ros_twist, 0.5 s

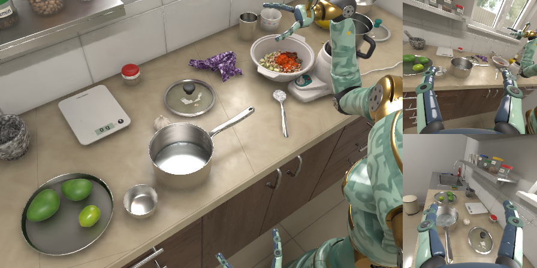R 296 -364 389, 92 39 -7, 39 -87 30, 83, tips 0 -49 96, 0 49 97. L 293 158 307, 48 -87 -7, -85 -49 21, 83, tips 0 50 96, 0 -49 97. Camera 329 394 875, 11 -62 -78, -98 -18 0

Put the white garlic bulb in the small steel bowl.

right_twist: {linear: {x: -0.001, y: 0.000, z: -0.101}, angular: {x: 0.00, y: 0.00, z: 0.00}}
right_gripper: {position: 0.083}
right_thumb: {thumb_x: 0.000, thumb_y: 0.000, thumb_z: 0.000}
right_index: {index_x: 0.000, index_y: 0.000, index_z: 0.000}
left_twist: {linear: {x: 0.001, y: -0.001, z: -0.102}, angular: {x: 0.00, y: 0.00, z: 0.00}}
left_gripper: {position: 0.083}
left_thumb: {thumb_x: 0.000, thumb_y: 0.000, thumb_z: 0.000}
left_index: {index_x: 0.000, index_y: 0.000, index_z: 0.000}
